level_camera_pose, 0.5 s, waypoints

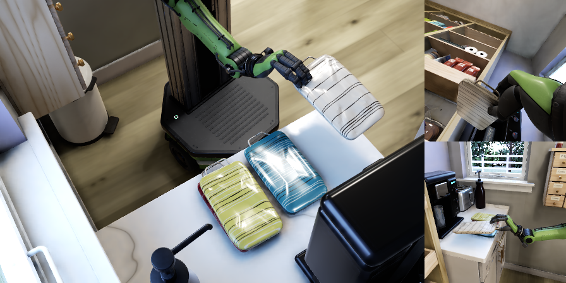R 175 1082 833, 73 10 -67, 4 -99 -10, 12, tips 17 32 124, 21 60 126, 4 58 125, -12 56 122. Camera 2149, -4 85 52, 100 5 0
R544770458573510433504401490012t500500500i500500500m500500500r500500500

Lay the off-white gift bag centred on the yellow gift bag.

R522767443586513450512401495001t500519493i499487495m500494498r500498499
